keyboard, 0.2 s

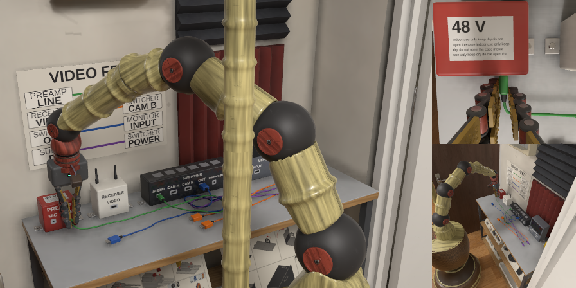R -385 671 1207, -8 99 14, 85 -1 53, 10. Camera 1498, 0 36 93, 100 0 0

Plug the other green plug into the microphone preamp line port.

> a2 w4 x10
